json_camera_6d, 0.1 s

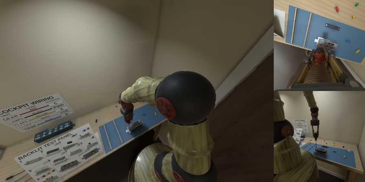R -71 238 768, 0 71 70, 66 -52 54, 31. Base. Camera 1777, 0 -71 -71
{"arm": {"position": [-0.071, 0.238, 0.768], "rotation": [-0.749, -0.465, 0.472, 0.662, -0.524, 0.535], "gripper": 0.031}, "base": [0.000, 0.000, 0.000]}

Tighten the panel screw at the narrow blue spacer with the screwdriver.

{"arm": {"position": [-0.071, 0.238, 0.767], "rotation": [-0.783, -0.439, 0.441, 0.622, -0.553, 0.554], "gripper": 0.022}, "base": [0.000, 0.000, 0.000]}
